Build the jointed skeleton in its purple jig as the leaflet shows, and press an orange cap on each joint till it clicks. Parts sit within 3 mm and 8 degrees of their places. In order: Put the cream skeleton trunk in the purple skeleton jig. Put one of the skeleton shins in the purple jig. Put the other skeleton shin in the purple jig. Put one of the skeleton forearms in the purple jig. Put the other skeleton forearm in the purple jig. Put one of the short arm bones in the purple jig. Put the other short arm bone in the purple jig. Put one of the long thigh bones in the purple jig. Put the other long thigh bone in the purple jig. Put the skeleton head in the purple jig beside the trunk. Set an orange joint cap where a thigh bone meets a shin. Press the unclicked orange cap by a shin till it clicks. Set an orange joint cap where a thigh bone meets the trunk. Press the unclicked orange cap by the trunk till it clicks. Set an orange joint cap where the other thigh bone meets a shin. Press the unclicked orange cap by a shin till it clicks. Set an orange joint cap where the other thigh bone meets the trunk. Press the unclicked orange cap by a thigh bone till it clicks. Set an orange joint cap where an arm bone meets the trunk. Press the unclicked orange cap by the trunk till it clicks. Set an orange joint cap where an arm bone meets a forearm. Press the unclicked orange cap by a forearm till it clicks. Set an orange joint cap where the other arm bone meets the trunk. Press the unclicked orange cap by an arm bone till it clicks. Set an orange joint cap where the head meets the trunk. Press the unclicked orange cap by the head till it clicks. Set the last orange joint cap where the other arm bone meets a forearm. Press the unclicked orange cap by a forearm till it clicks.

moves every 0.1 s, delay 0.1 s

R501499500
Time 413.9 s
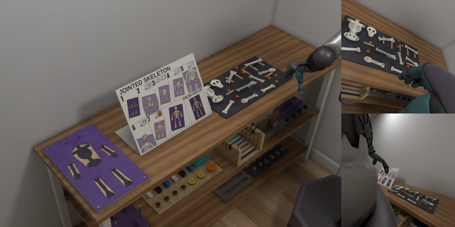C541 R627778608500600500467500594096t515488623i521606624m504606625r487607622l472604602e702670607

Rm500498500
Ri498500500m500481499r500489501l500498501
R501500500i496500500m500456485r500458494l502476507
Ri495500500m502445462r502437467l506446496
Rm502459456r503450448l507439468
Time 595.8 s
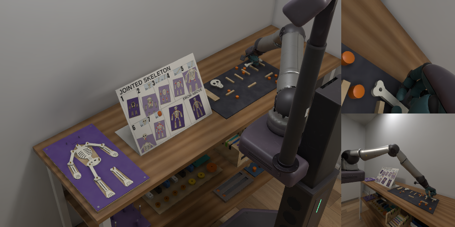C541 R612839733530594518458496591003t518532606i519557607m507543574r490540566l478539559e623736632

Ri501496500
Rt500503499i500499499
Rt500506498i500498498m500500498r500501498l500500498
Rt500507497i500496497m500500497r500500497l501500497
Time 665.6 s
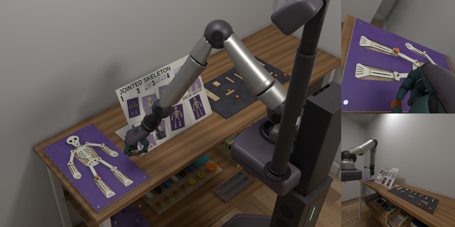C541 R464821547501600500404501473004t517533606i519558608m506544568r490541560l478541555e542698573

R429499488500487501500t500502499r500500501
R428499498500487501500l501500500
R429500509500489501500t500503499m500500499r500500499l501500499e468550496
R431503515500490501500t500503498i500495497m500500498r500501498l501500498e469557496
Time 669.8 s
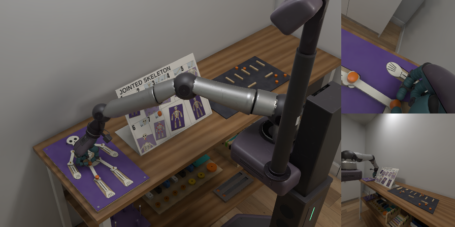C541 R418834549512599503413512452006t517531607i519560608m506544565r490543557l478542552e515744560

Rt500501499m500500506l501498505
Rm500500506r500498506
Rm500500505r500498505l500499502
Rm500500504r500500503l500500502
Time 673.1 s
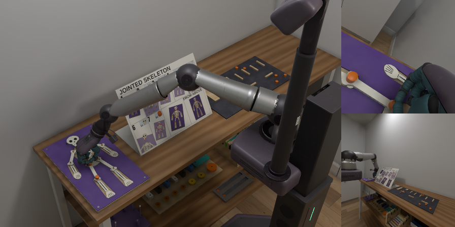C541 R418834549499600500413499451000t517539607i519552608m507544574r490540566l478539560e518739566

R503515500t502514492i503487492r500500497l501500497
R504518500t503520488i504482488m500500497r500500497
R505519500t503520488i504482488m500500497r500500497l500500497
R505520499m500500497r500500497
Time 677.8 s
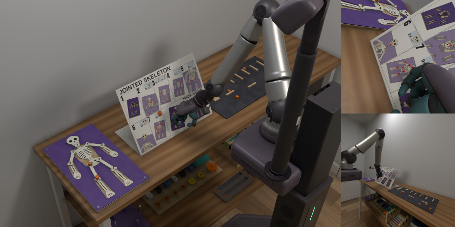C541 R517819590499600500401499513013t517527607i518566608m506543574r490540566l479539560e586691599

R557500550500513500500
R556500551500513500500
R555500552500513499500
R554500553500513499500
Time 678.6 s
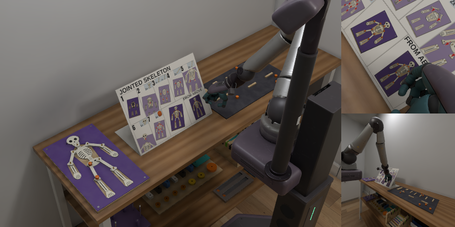C541 R552820624500600500408500540013t517527607i518566608m506543574r490540566l479539560e626696599

R547504558500513500500
R544504560500513500500
R543505561500513499500
R541506562500513499500
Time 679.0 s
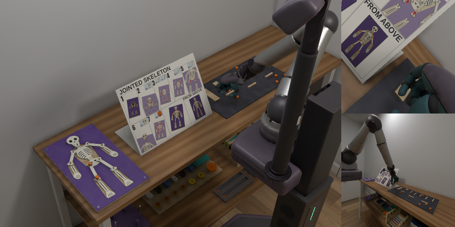C541 R567821643499600499415500552013t517527607i518566608m506543574r490540566l479539560e638702598

R539506563501513499500
R537507564501513500500
R535507565501513500500
R533508566500512500500
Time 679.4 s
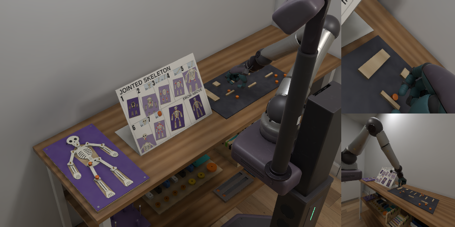C541 R579823664500600500423500564013t517527607i518566608m506543574r490540566l479539560e642709601

R531508567500512500500e491524521
R530509567500513500500e487526523
R528509568501513499500e484528524
R527509567501512499500e484533524
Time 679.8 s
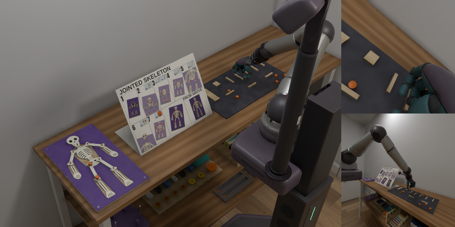C541 R589826686499600499433500574013t517527607i518566608m506543574r490540566l479539560e641717607

R526509566501511499500
R524508561501509500500
R522507554501507500500
R518505543
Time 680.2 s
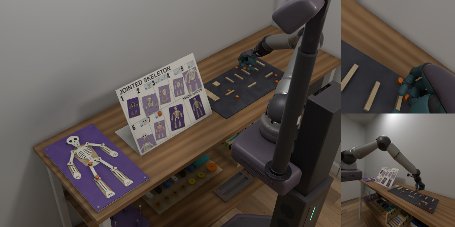C541 R598829708500600499442501581013t517527607i518566608m506543574r490540566l479539560e635728615

R513504532
R509502520
R504500510
R502499504
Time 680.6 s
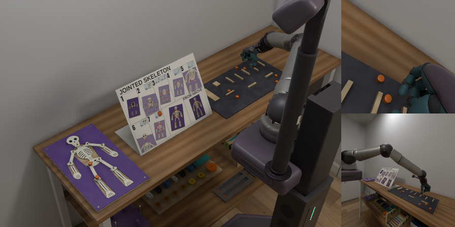C541 R602831718499600499444500583013t517527607i518566608m506543574r490540566l479539560e631739619

hold
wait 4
R499499498
hold
hold
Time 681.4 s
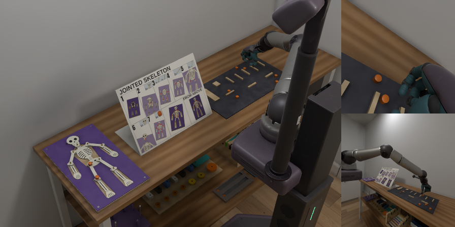C541 R602831719500600500444500583013t517527607i518566608m506543574r490540566l479539560e631740620

R499498498
hold
hold
hold
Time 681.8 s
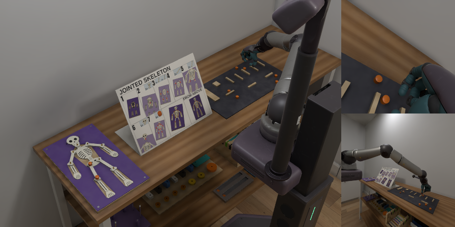C541 R602831719500600500444500583013t517527607i518566608m506543574r490540566l479539560e631740620

R497502500
R494506501
R490512503500500499500
R489516503
R492517502501500499500
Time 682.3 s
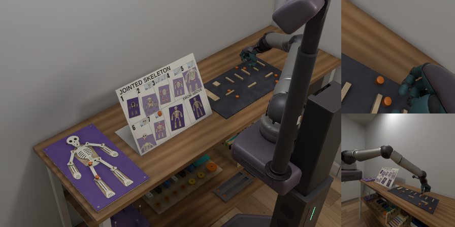C541 R600833719500600500444500583013t517527607i518566608m506543574r490540566l479539560e629741620

R496517500
R499513499
R500509499
R500504499
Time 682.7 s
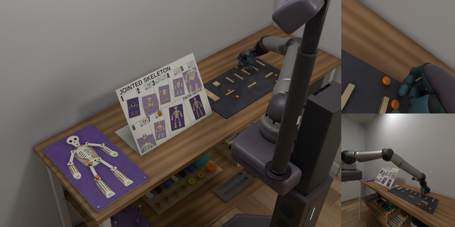C541 R598838720501600500444500583013t517527607i518566608m506543574r490540566l479539560e627746622

hold
hold
hold
Rt500505500i500495500
hold
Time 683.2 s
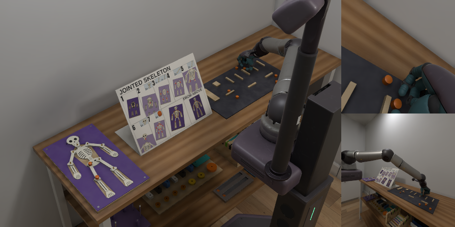C541 R598839720501600500444500583012t517527607i518566608m506543574r490540566l479539560e627747622

Ri500495500
Ri501495500
Rt500501500i501495500
Rt500502500i500495500
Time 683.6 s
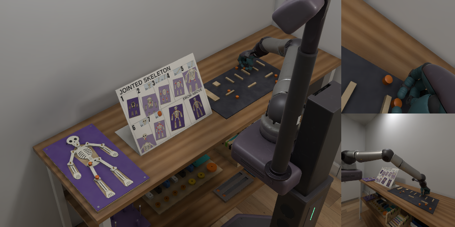C541 R598840720501600500444500583004t517532607i518560608m506543574r490540566l479539560e627747622

Rt500499499i500499499
Rt501502498i501497498m500500498r500500498l500500498
Rt501503497i501497497m500500497r500500497l501500497
R500492499t501504498i501496498m500500497r500500497
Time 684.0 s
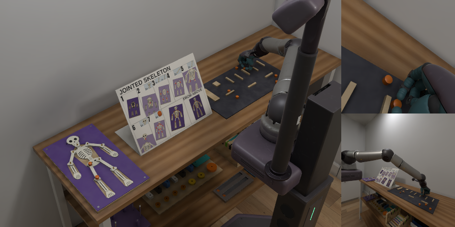C541 R598839720501600500444500583003t518532606i519558608m506543573r490540565l479539559e627747622

R499484498t500503499m500500497r500500497l501501497
R499471496m500500497r500500497
R498461490500499500500i500495498m500500497r500500497l500500498
R494457476500498500500t500503498m500500497r500500497l500500498
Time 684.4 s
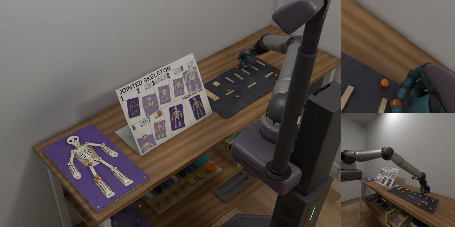C541 R598834720501600500444500583003t518533606i519558608m506543569r490540561l479540555e628743621

R489459461500495500500
R485469446500493500500m500500497r500501498l500501498
R482481435500491501500
R481491429499491501500
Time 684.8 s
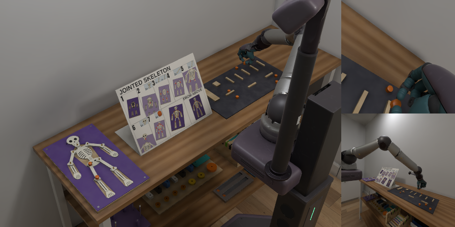C541 R595822708501600501439500580003t518533606i518558608m506543566r490540559l479540553e632727616

R480496426499490500500m500501498r500501499l500501499
R479498426499490500500
R479499425500489500500
R478499426500489500500r499501499
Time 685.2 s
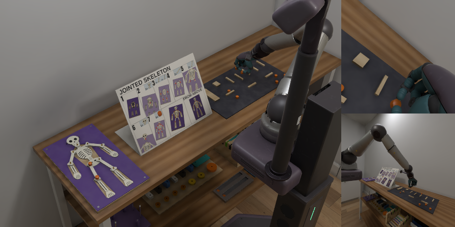C541 R588821685501600501431500573003t518533606i518558608m506544564r490541558l478541552e639714607

R476499427500489501500
R474499428499490501500
R471499429499490501500
R469499430499490500500
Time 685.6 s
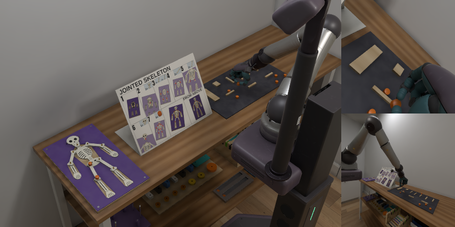C541 R581821662500600501423500564003t518533606i518558608m506544564r490542557l478541552e643707599

R467499431500489500500
R464499432500489500500
R462499433500489500500
R460499435499490500500
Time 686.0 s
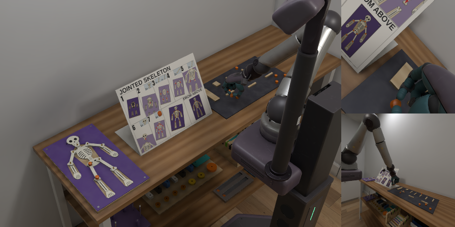C541 R570821640500600501416500555003t518533606i518558608m506544564r490542557l478541552e640701596

R458499437499490500500
R456500438499490500500
R454500440500490500500
R453500441500490500500
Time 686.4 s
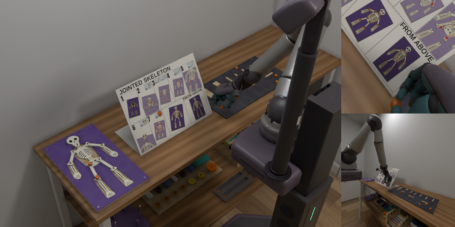C541 R556821619500600500411500545003t518533606i518558608m506544564r490542557l478541552e630696597

R451499442500489500500
R450499443499489500500
R448499445500489500500
R447500447500490501500e433497501
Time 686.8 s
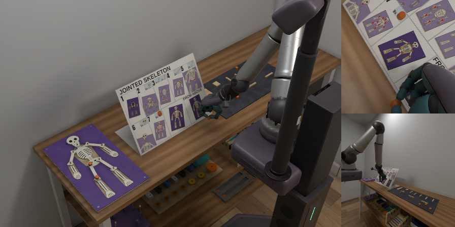C541 R540821601500600500406500534003t518533606i518558608m506544564r490542557l478541552e611692600

R446500448500490501500e432499497
R445500449500490500500e433501492
R443499451500490500500
R441499452500490500500
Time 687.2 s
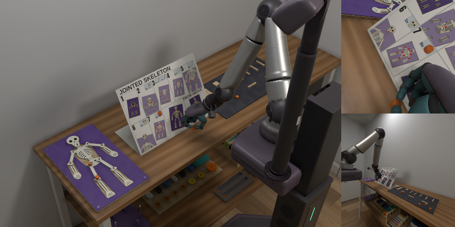C541 R522821585500600500403500523003t518533606i518558608m506544564r490542557l478541552e589692599

R440499454500490500500
R438499457500489501500
R437499459500489501500
R436499462500489501500
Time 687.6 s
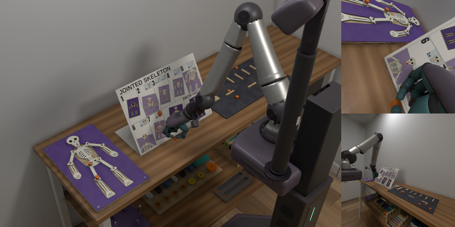C541 R502821571500600500401500512003t518533606i518558608m506544564r490542557l478541552e568692592

R434499465500490500500
R433499467500490500500
R432499469500490500500
R432499471500490501500
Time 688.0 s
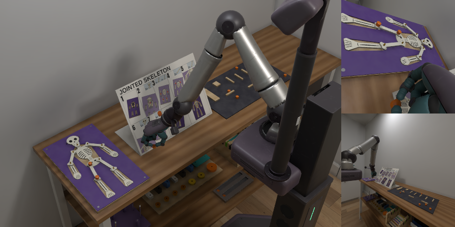C541 R481821559501600500400501500003t518533606i518558608m506544564r490542557l478541552e552694581

R431499473500490501500
R432500473500491501500
R434502474500491501500
R443508477
